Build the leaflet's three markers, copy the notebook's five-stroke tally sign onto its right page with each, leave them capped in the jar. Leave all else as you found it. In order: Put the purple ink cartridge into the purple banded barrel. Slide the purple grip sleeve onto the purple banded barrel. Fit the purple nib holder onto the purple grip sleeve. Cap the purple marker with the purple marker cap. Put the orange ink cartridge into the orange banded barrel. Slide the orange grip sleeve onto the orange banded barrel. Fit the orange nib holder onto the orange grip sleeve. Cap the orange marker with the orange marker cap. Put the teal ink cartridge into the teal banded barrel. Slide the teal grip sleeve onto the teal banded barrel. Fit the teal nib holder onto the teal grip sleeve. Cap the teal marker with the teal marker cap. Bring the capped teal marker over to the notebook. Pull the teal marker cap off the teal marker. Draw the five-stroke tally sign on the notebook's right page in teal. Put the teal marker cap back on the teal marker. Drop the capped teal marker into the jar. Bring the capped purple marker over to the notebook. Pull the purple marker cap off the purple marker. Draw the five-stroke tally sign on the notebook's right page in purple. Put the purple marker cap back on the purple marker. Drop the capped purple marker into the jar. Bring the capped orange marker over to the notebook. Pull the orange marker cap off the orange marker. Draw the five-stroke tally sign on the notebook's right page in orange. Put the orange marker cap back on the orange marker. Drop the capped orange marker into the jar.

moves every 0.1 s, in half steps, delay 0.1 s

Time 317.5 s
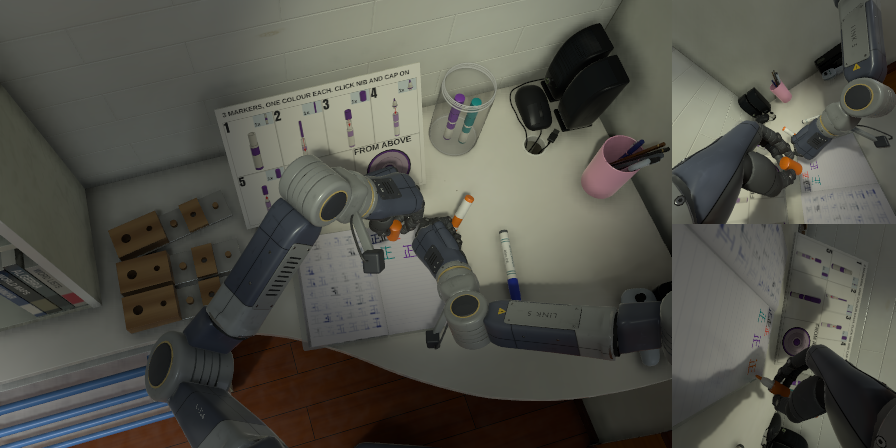C567 R552768357548564560422500562013t514532624i525560626m507561625r490543556l478542551e617700297 L523725343503600501411503455010t515466624i525441626m506442625r490457556l478459551e452716286

R494470485451526545500e533478496
R497472484452528549500e537486489 L504502495
R499474485452528554500 L523516482
R499478483454528554500 L542532468503500499500
R501486479458528556500 L558542458503500497500e518534479
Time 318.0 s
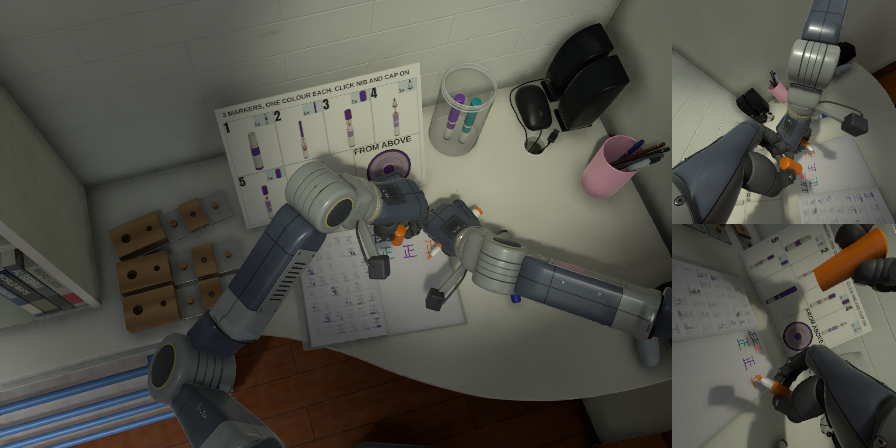C567 R549762351514599509442501581013t514532624i525560626m507561625r490543556l478542551e629696293 L527728339504600501411504455010t515466624i525441626m506442625r490457556l478459551e454719284

R498492474461530559500 L564548454503500497500e521536475
R498498474466530563500 L553540461503500497500t505484495m500503499e520530479
R499502472470530564500 L537528472
R499504470475528563500 L520516484501498498500
R498504470476528564500t503515496i498492497e518574413 L510508491
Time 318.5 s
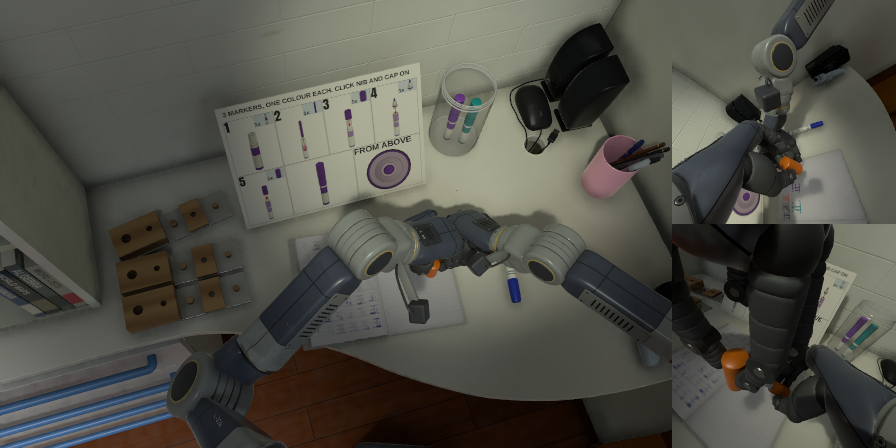C567 R547761344461591484463501593013t514532624i525560626m507561625r490543556l478542551e637707281 L539738331506600503411507455010t516467625i525441626m506442625r490457556l478459551e458725280

R496506469480528565500e504576406 L504502495501500498500
R496508467482528566500
R495510465486528567500
R493510464490530566500 Lt502484495
R492508466495528564500
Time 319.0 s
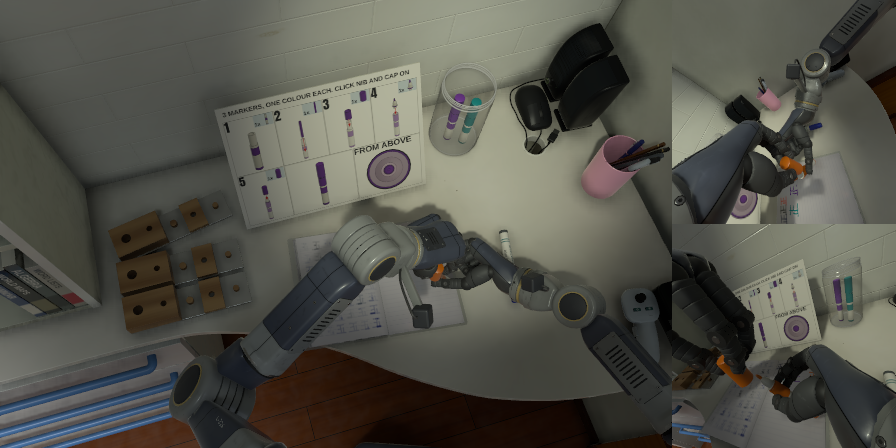C567 R544762336412547489489502599013t515532624i524560626m507561625r490543556l478542551e635730252 L540738331507600503411508455010t516467625i525441626m506442625r490457556l478459551e459726279

R491508470500524557500
R491504478501518542500
R491502484501510530500
R496502488501504515500
hold
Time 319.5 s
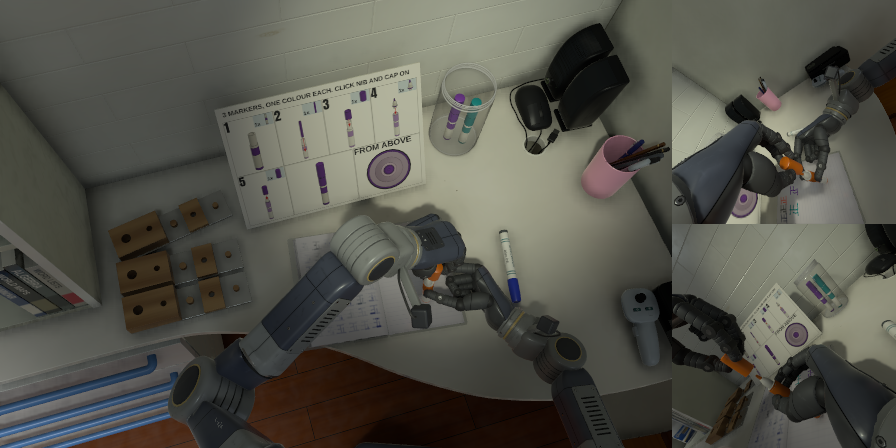C567 R542762331400507506507502600013t515532624i524560626m507561625r490543556l478542551e607745227 L540738331507600503411508455010t515466624i525441626m507442625r490457556l478459551e459726279

hold
hold
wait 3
R499498497
hold
R499498496
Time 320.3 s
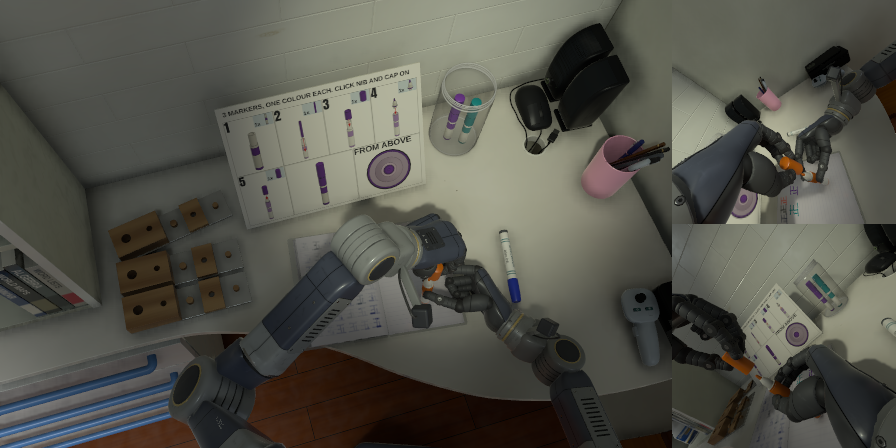C567 R542762331400507506506502600013t515532624i524560626m507561625r490543556l478542551e606745226 L540738331507600503411508455010t515466624i525441626m507442625r490457556l478459551e459726279

hold
hold
hold
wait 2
R497504497499500510500 L499504497499500502500
R494508498499500516500 L495510496501500503500
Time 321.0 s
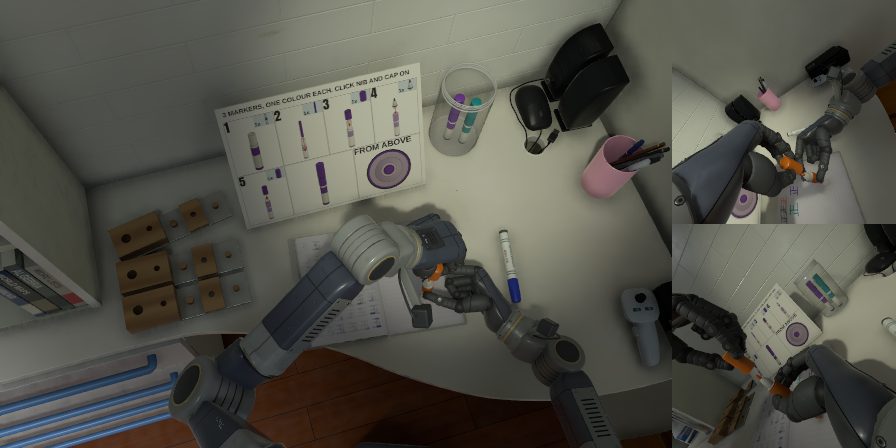C567 R542762330400506506506502600013t515532624i524560626m507561625r490543556l478542551e606745226 L540738331507600503411507455010t515466624i525441626m507442625r490457556l478459551e459726279

R495506496498500512500 L493512496501500503500
L496514494501500503500
R501500496 L499520496
L501526498
L501530498
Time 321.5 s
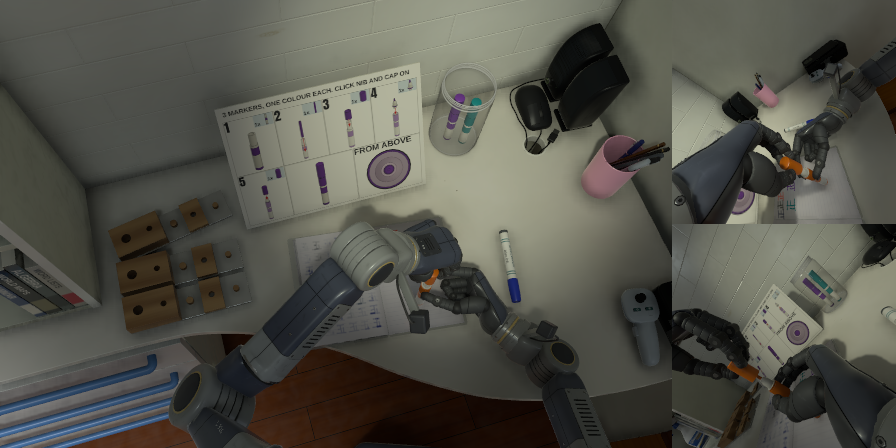C567 R541763330400499506506504600013t515532624i524560626m507561625r490543556l478542551e601746226 L539744330505600504411506455010t515466624i525441626m507442625r490457556l478459551e459729275

L499528497
L499522497
L501514498
hold
hold
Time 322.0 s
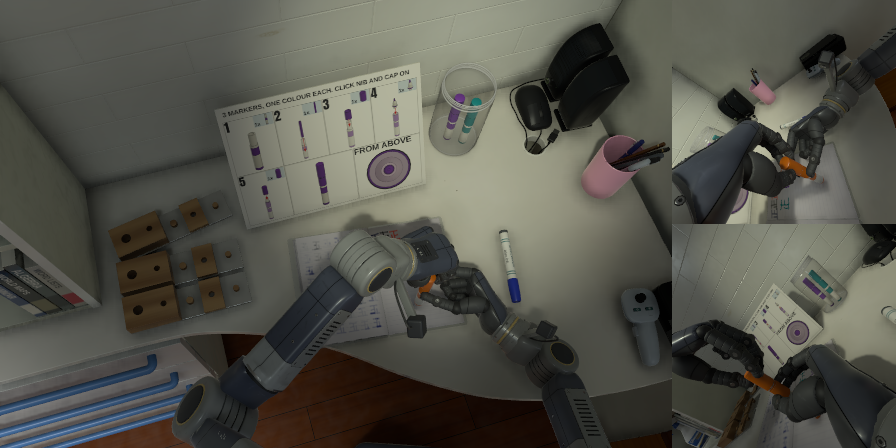C567 R541763330400499506506504600013t515532624i524560626m507561625r490543556l478542551e601746226 L539749330505600504411506455010t515466624i525441626m507442625r490457556l478459551e460731272

hold
L501502498t504477491i496515494m500506497
L501508498t504474489i496517493m499508496
L499510497
L499512497i496518493
Lm500508497
hold
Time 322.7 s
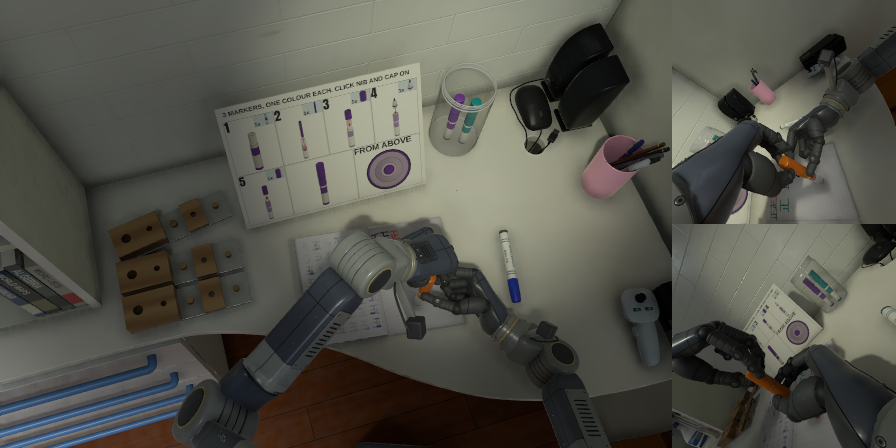C567 R541763330400499506506504600013t514532624i524560626m507561625r490543556l478542551e601746226 L539750330505600504411507455008t515465624i525441626m506442625r490457556l478459551e460732271

hold
Rt501507498i499495498m500497499 L499502497t504480493i496516495m500506498
Rt499500500i500499500m500499500 L499496497t504483494i496514495m500504498
Rt500499500i500502500m500502500 L501496498t504485495i496513495m500504498
R501498498t500498500i500503500m500503500 L501498498t504487496i497512496m500503499
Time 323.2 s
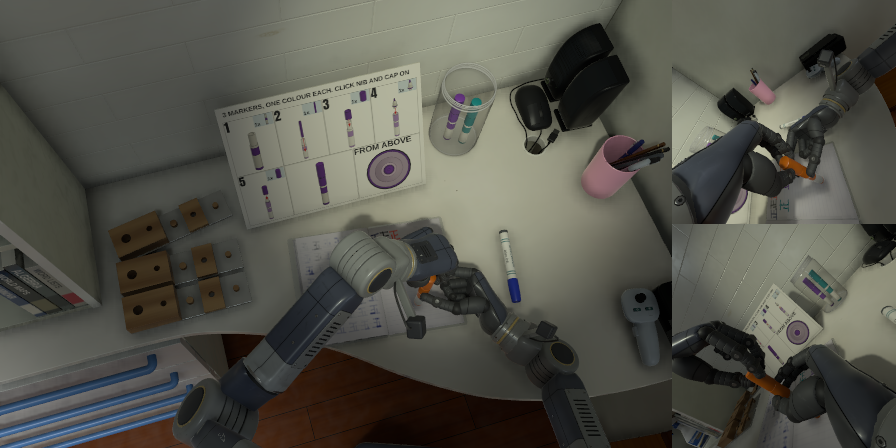C567 R541763330400499506506504600015t514530625i524560626m507561626r490543556l478542551e601746226 L539750330505600504411506455010t515466624i525440626m506441625r490457556l478459551e460731272

Rt501497500i500504500m500504500 Lt503487496i497511496
Rt501493500i500509500m500507500r500499502l500499501 Lt503488496i498510496m500502499
Rt501495500i500507500r500500504l500500503 Lt502489497i498510497
Rr500499504l500499504
Rr501497504
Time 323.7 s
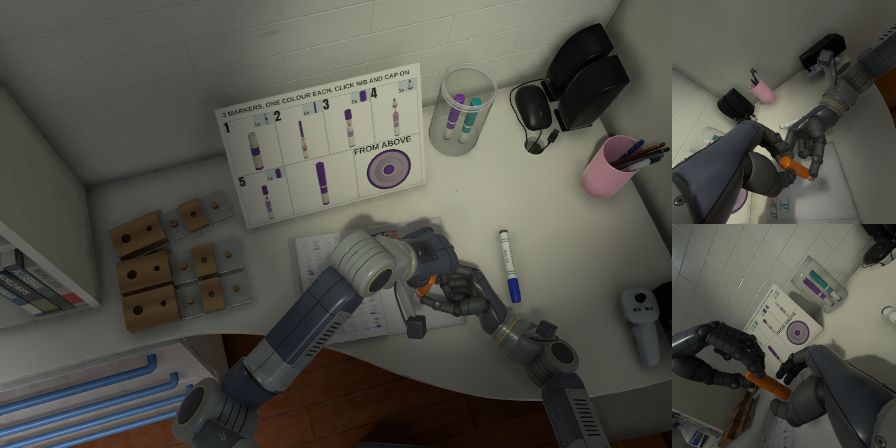C567 R541763330400499506506504600030t515524625i524569626m507569626r490543559l478541553e601746226 L539750330505600504411506455011t516466624i525440626m506441625r490457556l478459551e460731272

Rr500497504l501498505 Lt502489497i498509497
R503498497r500499505l501498503 L501498498t502490497m500501500
R516494495l501499503 L501490498
R532490494r500500502 L501480498
R540488494r500500501l500500501 L501458498
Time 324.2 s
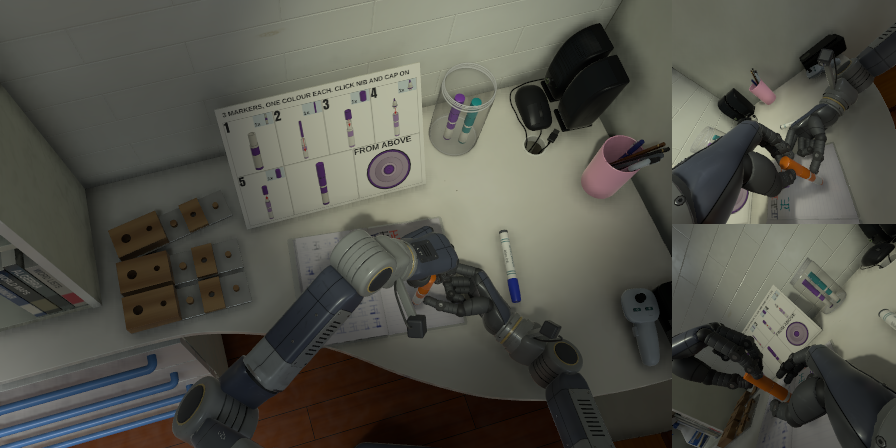C567 R543762330400499506506504600031t515524625i524570626m507570626r490540565l479539558e603746226 L539748330505600504411506455011t515467624i525440626m506441625r490457556l478459551e460731272

R536484493l500500501 L501440498e490472537
R522472480502500501500e549488485 L501448498e490472535
R506460462e573480476 L499462497
R499456453e578472474 L499472497
R496454450e573468476 L501482498
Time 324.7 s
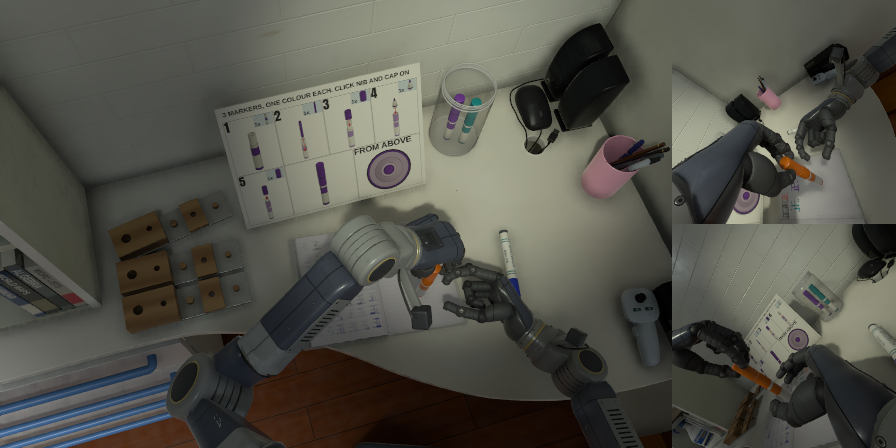C567 R549755325400499506506503600031t515524625i524570626m507570626r490540566l478539559e616743222 L539736330505600504411506455011t515467624i525440626m506441625r490457556l478459551e458726279

R494456454e565468482
R498472470
hold
hold
hold
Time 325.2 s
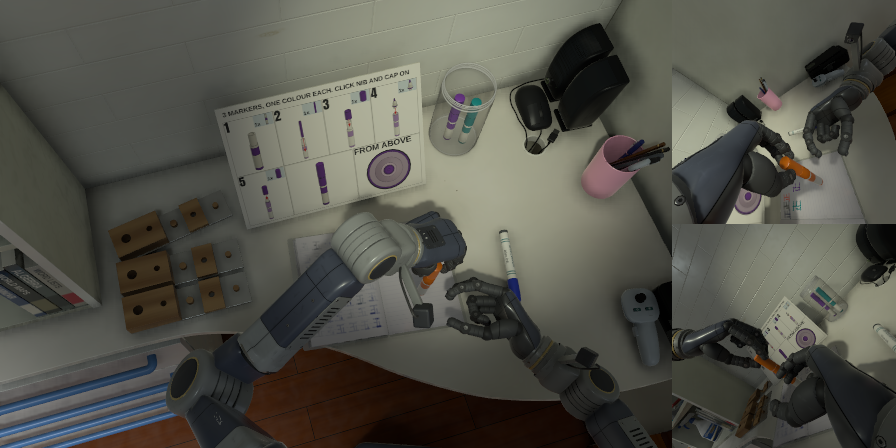C567 R549748317400499507506503600031t515524625i524570626m507570626r490540566l478539559e629736218 L539735330505600504411506455011t515466624i525440626m506441625r490457556l478459551e458725281

hold
hold
B502498498
B509490490
B519478480
B528467471
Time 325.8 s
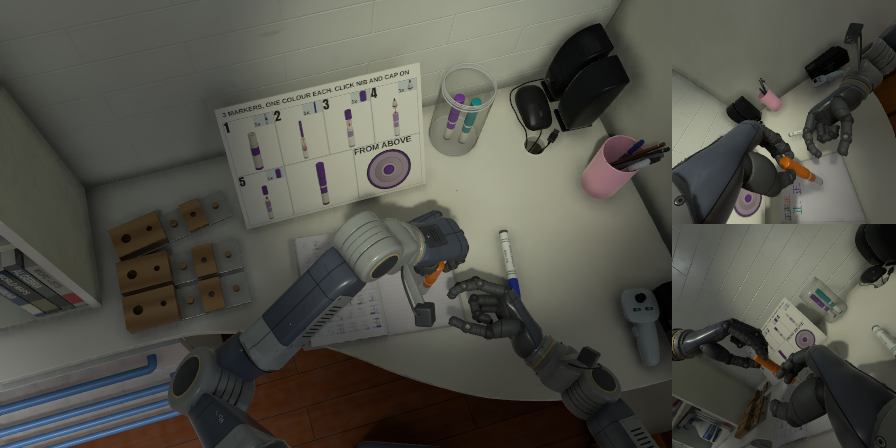C567 R551747318400499508508503600031t515524625i524570626m507570626r490540566l478539559e631737218 L541735331505600504410506456011t515467624i525440626m506441625r490457556l478459551e460725283

B534460465
B536458463
B533460465
B527468471
R491494492500500500500 B519479480
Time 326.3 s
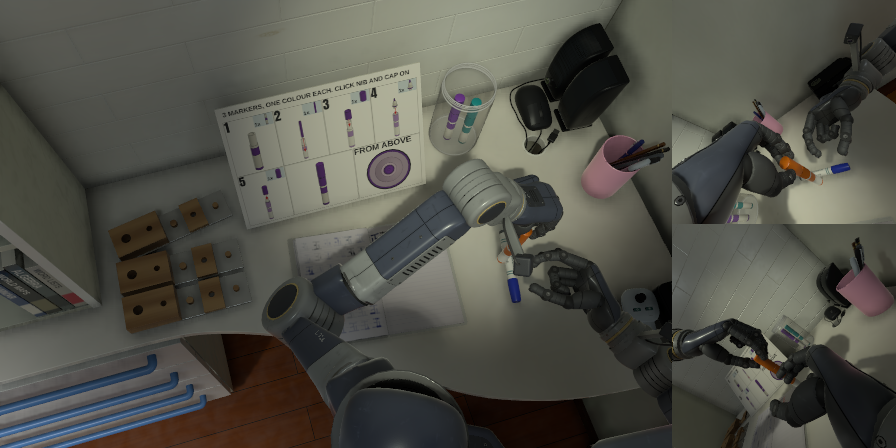C567 R588748332402499520520503598031t515524625i524570626m507570626r490540566l478539559e653737222 L580736347505600503406505468011t515467624i525440626m506441625r490457556l478459551e492724308

R491496494 B508491491
R490498497
Lt501491497m500502499
hold
hold
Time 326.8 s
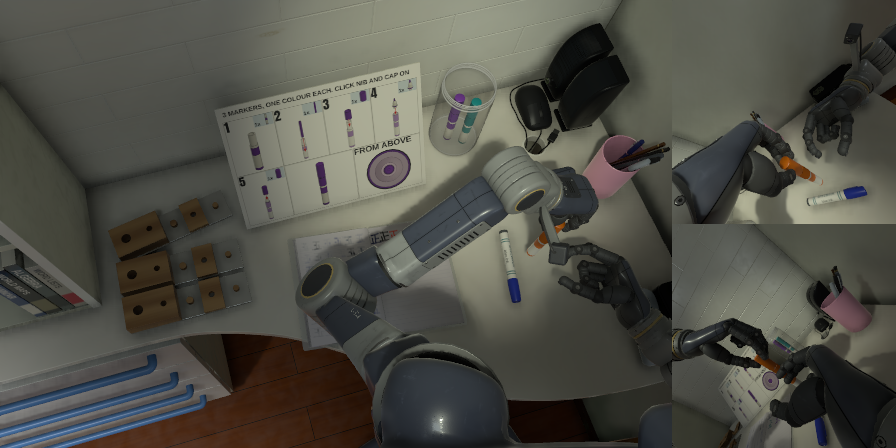C567 R596747334403499523523503597031t515524625i524570626m507570626r490540566l478539559e659736222 L589735348505600503404506471011t515467624i525440626m506441625r490457556l478459551e501725314

hold
hold
hold
hold
hold
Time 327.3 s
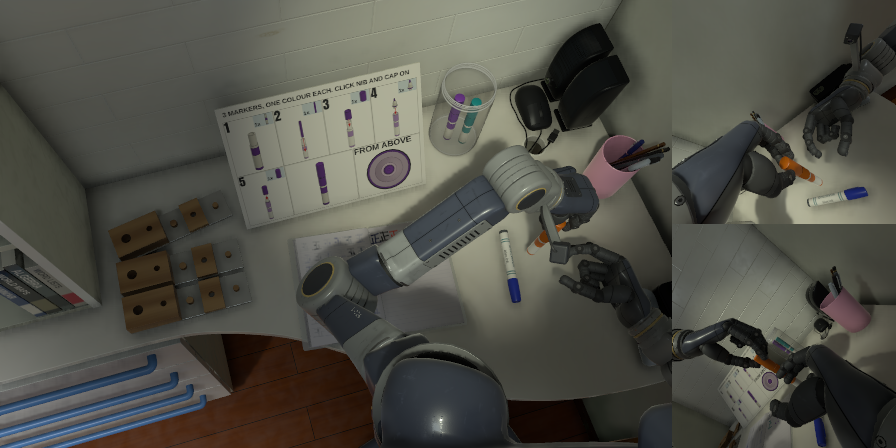C567 R597748334403498524523504597031t515524625i524570626m507570626r490540566l478539559e659736223 L590735349505600503404506471011t515467624i525441626m506441625r490457556l478459551e501725314

hold
L494474515500492500500
L487446532500484500500
L484428542500478500500
L481422548500474500500
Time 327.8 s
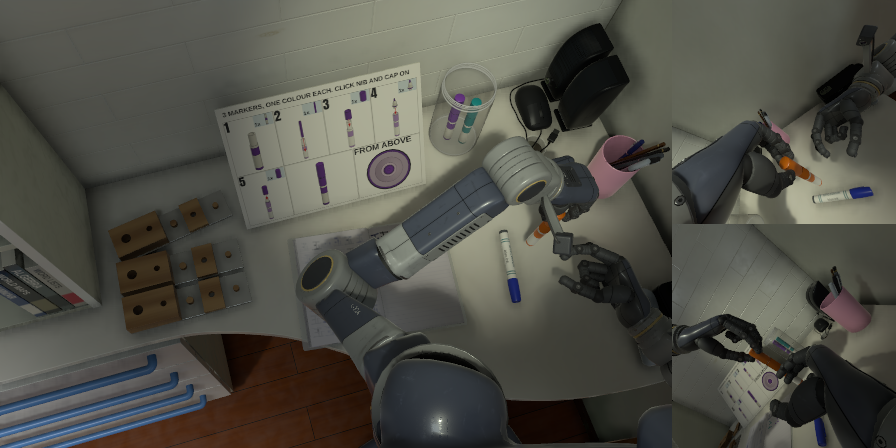C567 R597748334403498524524503597031t515524625i524570626m507570626r490540566l478539559e659736223 L588730352505600503406506466011t515467624i525441626m506441625r490457556l478459551e501721317

L480418552500472500500
L480418554500472500500
L477424559502472500500e502440539
L473436569502470500500e499442532
L470458578500470500500
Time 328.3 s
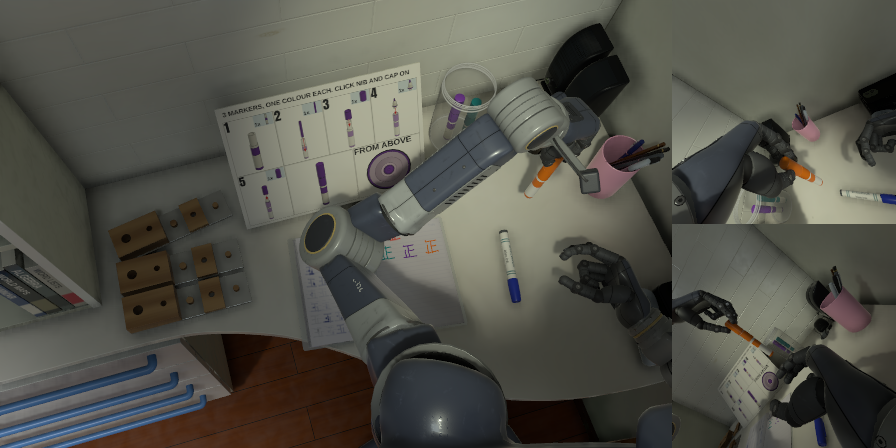C567 R597748334403498524524504597031t515524625i524570626m507570626r490540566l478539559e659736223 L583708368504600505418506443011t515467624i525441626m506441625r490457556l478459551e502707329

L467478586500472500500
L466492590502472500500
L466496592502472500500
L464498592502474500500
L464498592502474500500e508470513
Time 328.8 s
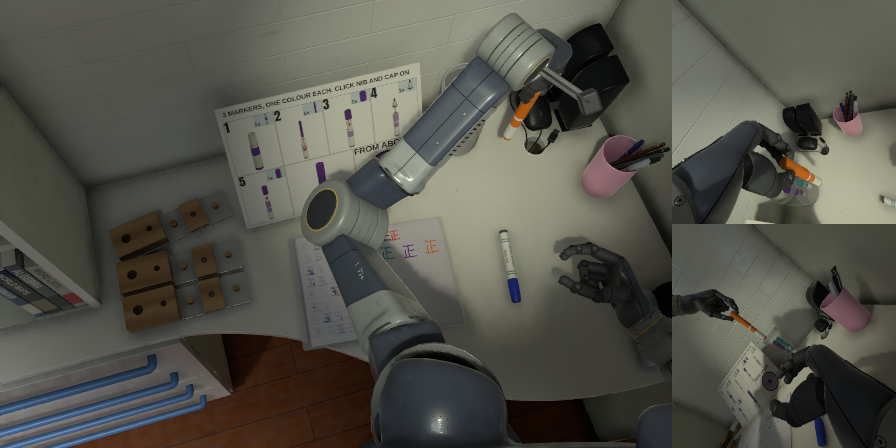C567 R597748334403498524524504597031t515524625i524570626m507570626r490540566l478539559e659736223 L573702394502600505439505421011t514467624i525441626m506441625r490457556l478459551e504697334

L464500592502472500500e512468514
L467500588502474500500e518468515
L473500569502480500500
L483498546502486500500t503490498
L490498527504492501500
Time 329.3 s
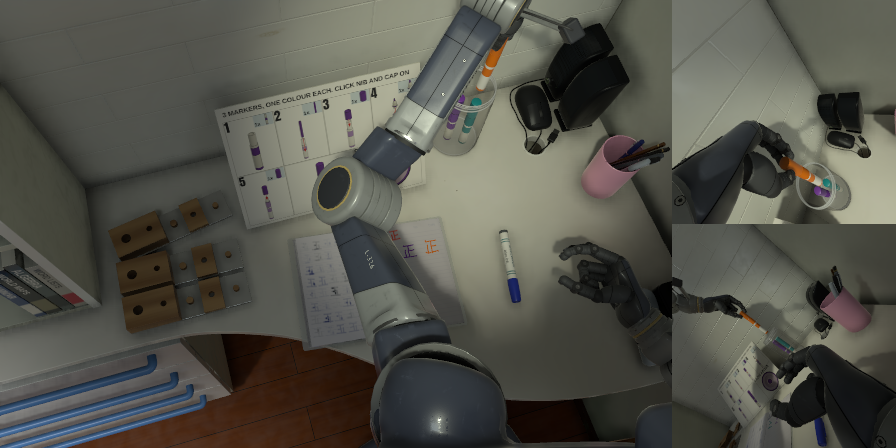C567 R597748334403498524524504597031t515524625i524570626m507570626r490540566l478539559e659737223 L564703417501600505457505410011t514467624i525441626m506441625r490457556l478459551e508689338

L494498511502496500500
L497500504
L500498500502498500500
L500498498
hold
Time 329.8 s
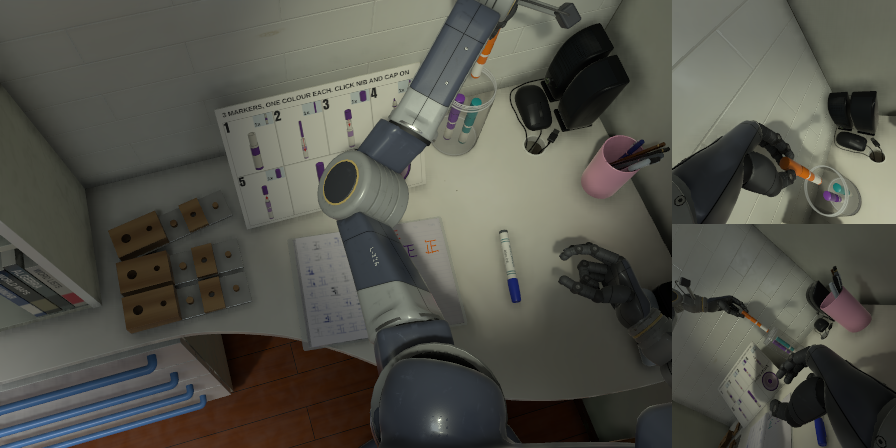C567 R597748334403499524524503597031t515524625i524570626m507570626r490540566l478539559e659737223 L563702420501600506460506408011t515467625i525441626m506441625r490457556l478459551e509688338

hold
hold
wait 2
L496516497497502495500
L494538497495502493500
L494558497
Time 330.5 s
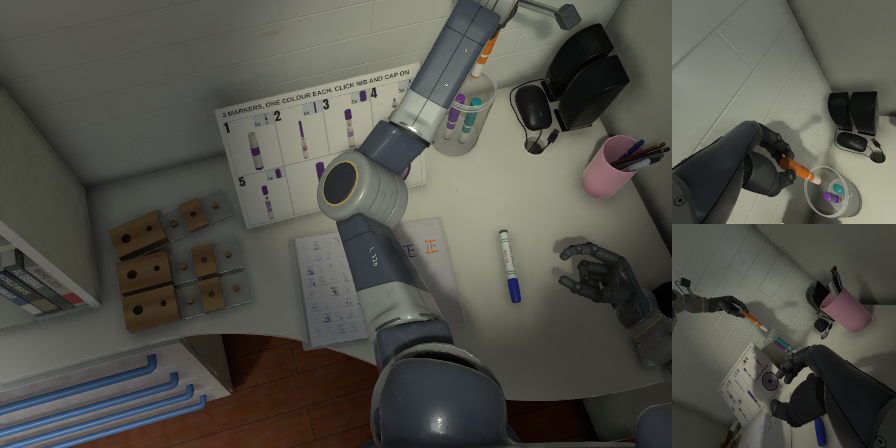C567 R597748334403498524524503597031t515524625i524570626m507570626r490540566l478539559e659737223 L563705420503600505460506408011t515467625i525441626m506441625r490457556l478459551e508691337

L498568498500500498500
L500576498
L500580498
L501572496e496532485
L501558496
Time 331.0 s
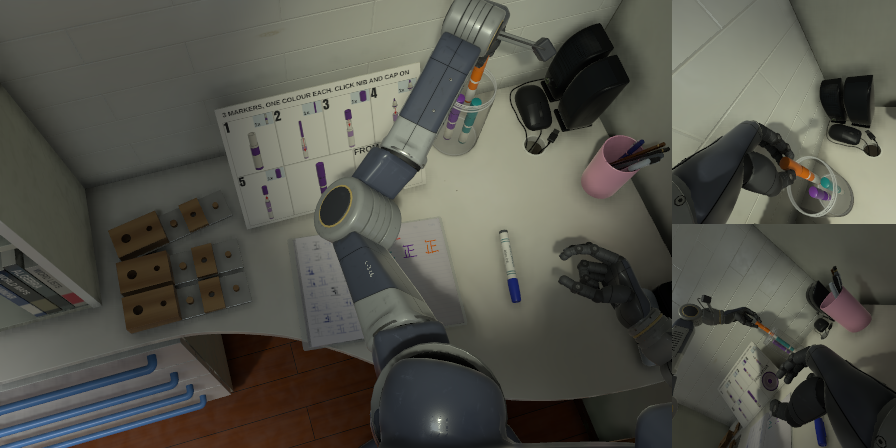C567 R597748334403499524524503597031t515524625i524570626m507570626r490540566l478539559e659736223 L563725420504600504460505409011t515467625i525441626m506441625r490457556l478459551e507702333

L498544498
L498538498
L500534498
L500528498
L500516498
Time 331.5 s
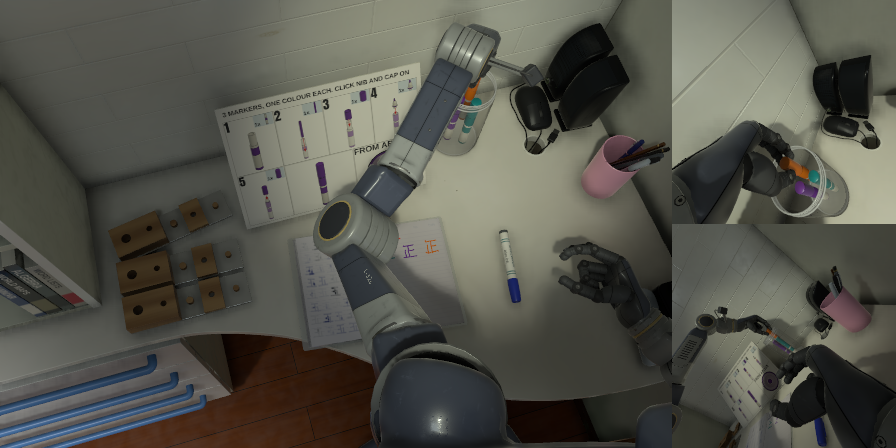C567 R597748334403499524524503597031t515524625i524570626m507570626r490540566l478539559e659736223 L563736420504600504460506408011t515467625i525441626m506441625r490457556l478459551e508706331

hold
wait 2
Lt501495499i499504499m500501500
Lt500499500i500501500m500501500
Lt500501500i500498500m500498500
Lt500503500i500497500m500497500
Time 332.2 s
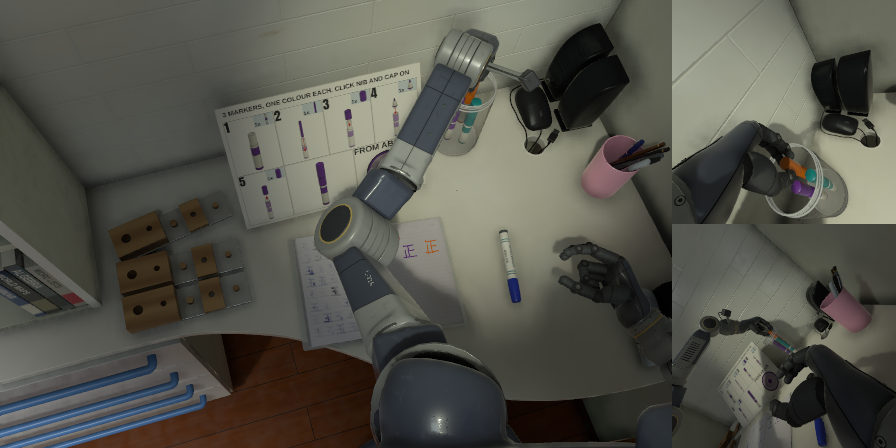C567 R597748334403499524524503597031t515524625i524570626m507570626r490540566l478539559e659736223 L563738420504600504460506408012t515468625i525440626m506441625r490457556l478459551e508707330

Lt500504500i500496500m500495500
hold
Lt500501500m500498500r500501502l500501501
Li499500499r500502504l500501503
Lt500499499r500502507l501503504
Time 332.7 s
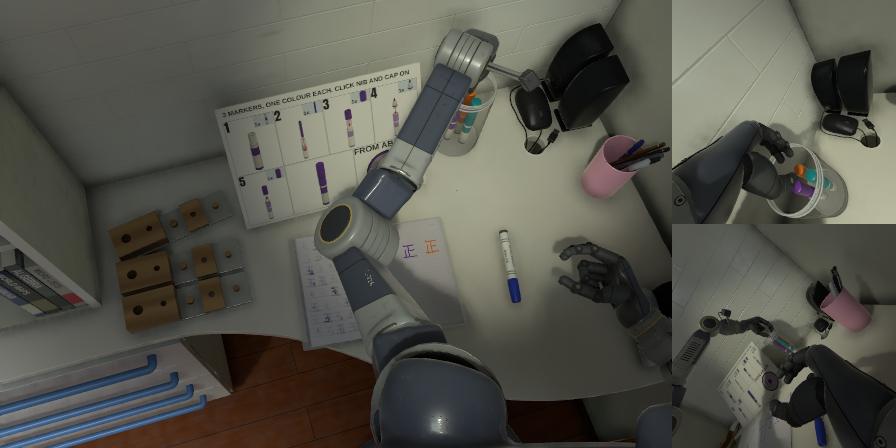C567 R597748334403499524524503597031t515524625i524570626m507570626r490540566l478539559e659736223 L563738420504600504460506408020t515472625i525436626m506436625r490458557l478459552e508707330

Ll501501505
hold
Lr500500502l500500502
Lr500500502l500500502
Lt500499500
Ll500500502
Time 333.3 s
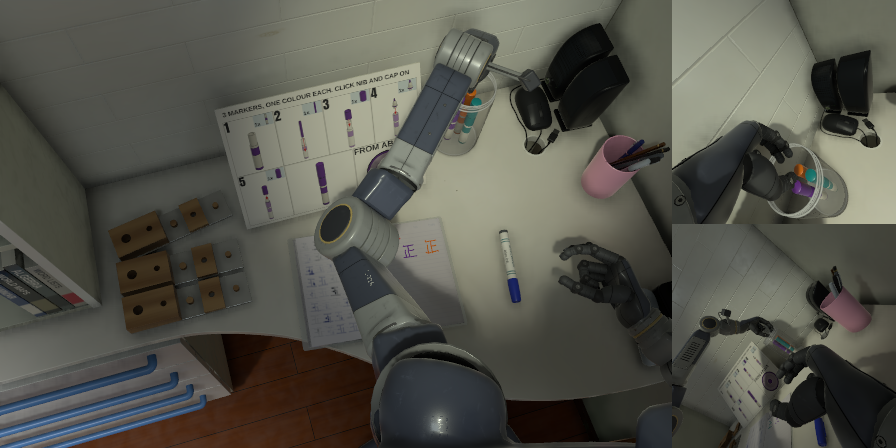C567 R597748334403499524524503597031t515524625i524570626m507570626r490540566l478539559e659736223 L563738420504600504460506408019t515470624i524436625m506436625r490459565l479461558e508707330

Rt500493500i500507500m500507500 L498488498r500501501
Rt500484500i500515500m500516500 L498468498
Rt500481500i500518500m500518500 L490450486t500509500i500492500m500491500
Ri500513499 L473440466t500518500i500483500m500483500
L459436449t500524500i500476500m500477500
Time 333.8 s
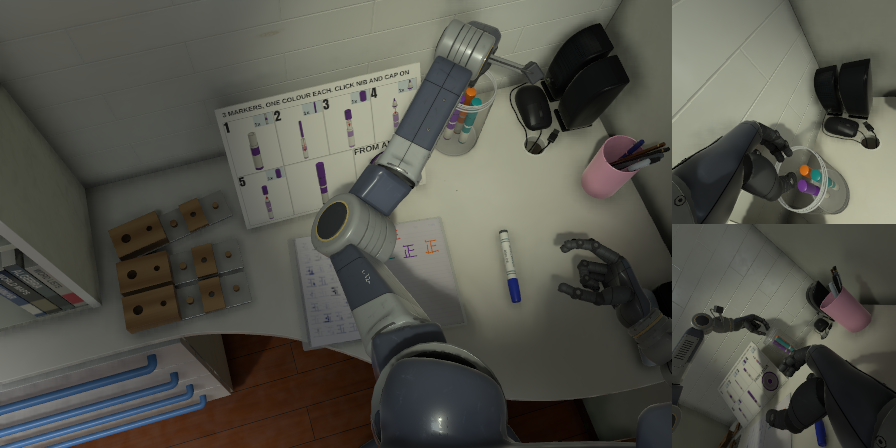C567 R597748334403498524523504597063t515508625i524586626m507586626r490540566l478539559e659736223 L561731418504600505460506409027t515474624i524432626m506432625r490460566l478461559e507706331

L452436442t500518500m500483500e452496485
L452434442e452492485
L452434442e458490486
L457440447m500499500
L468452457
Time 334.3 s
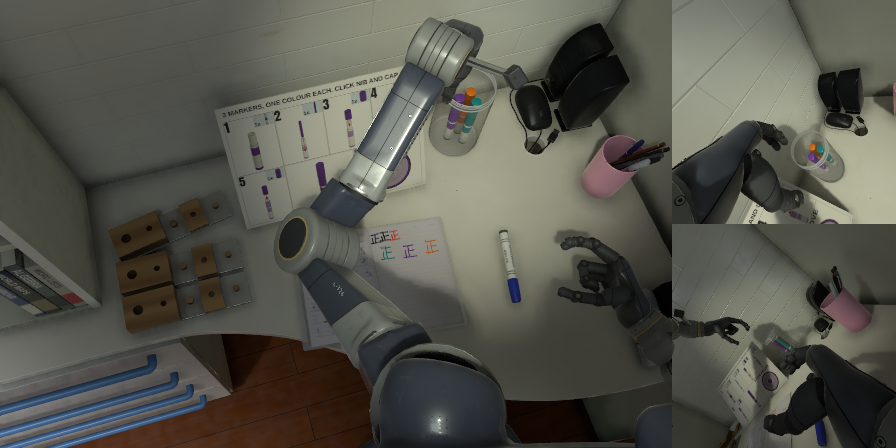C567 R596748334403499524523503597070t515504625i524590625m507589626r490540566l478539559e659736223 L548713403504600505460507408069t515495624i524411625m506411625r490460566l478461559e494705326

L480468471
L490486486
hold
hold
hold
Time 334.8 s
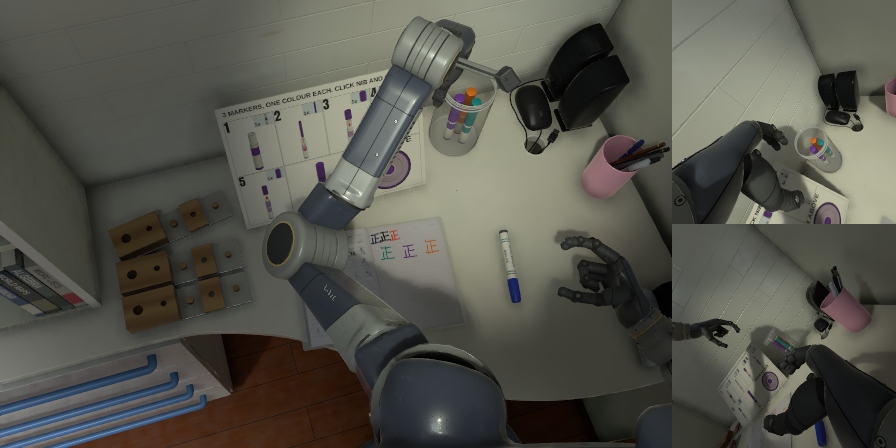C567 R597748334403499524524504597070t515504625i524590625m507589626r490540566l478539559e659736223 L545708398504600505460506408070t515496624i524411625m506411625r490460566l478461559e490704325

hold
hold
hold
hold
hold
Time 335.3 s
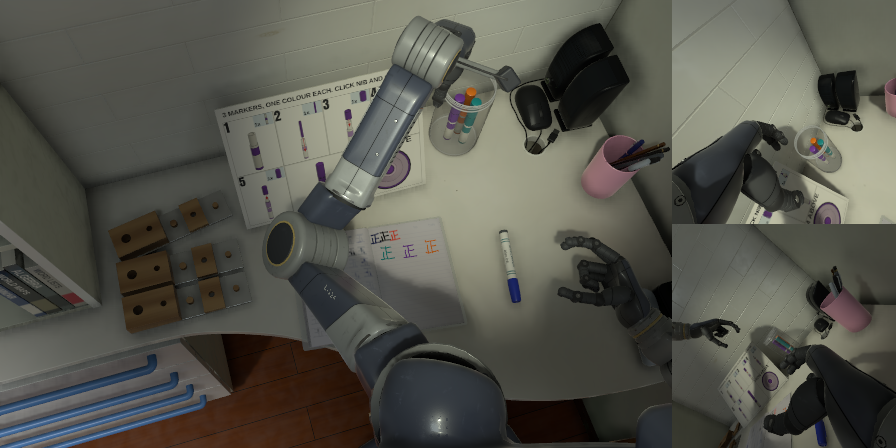C567 R596748334403499524524503597070t515504625i524590625m507589626r490540566l478539559e659736223 L545708398504600504460506408070t515496624i524411625m506411625r490460566l478461559e490704325

hold
hold
hold
hold
hold
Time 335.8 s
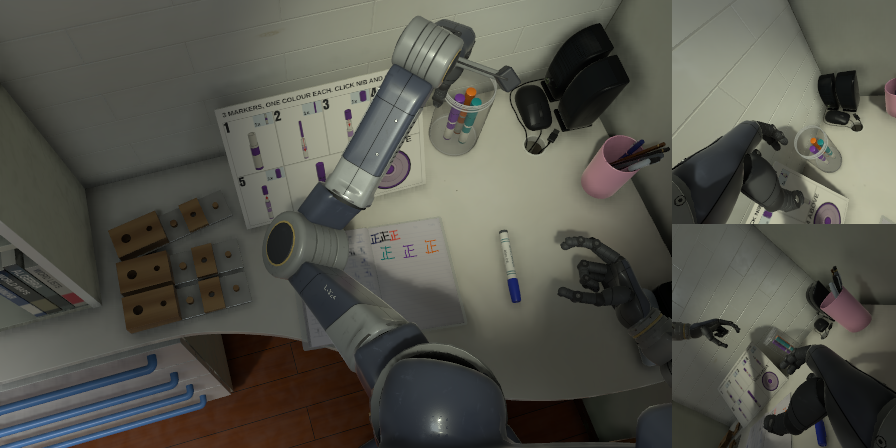C567 R596748334403499524524503597070t515504625i524590625m507589626r490540566l478539559e659736223 L545708398504600504460506408070t515496624i524411625m506411625r490460566l478461559e490704325

done
